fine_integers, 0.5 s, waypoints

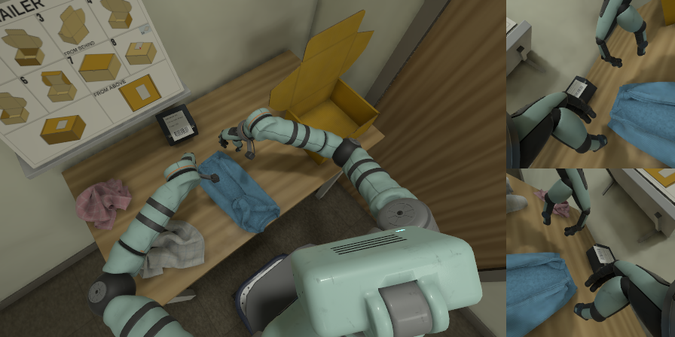R 578 -111 118, 0 0 -100, 88 48 0, 32, tips 13 17 104, 18 61 106, 3 62 106. L 576 38 119, 0 0 -100, -93 38 0, 32, tips 13 -17 104, 18 -61 105, 3 -62 105. Base. Camera 196 116 897, 32 -28 -91, -60 -80 3
57808,-11058,11830,16036,27013,-75,3160,1279,1739,10433,1764,6137,10574,347,6181,10561,57641,3815,11850,17493,-26058,-6,3163,1288,-1725,10438,1780,-6146,10507,343,-6150,10528,0,0,0

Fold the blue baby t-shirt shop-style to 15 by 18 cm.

61856,-8178,5293,15008,27617,-69,3203,1295,1688,10517,1760,6142,10572,350,6186,10558,61470,1820,5371,17282,-26204,-4,3204,1302,-1699,10440,1776,-6152,10505,347,-6194,10523,-2,9,2
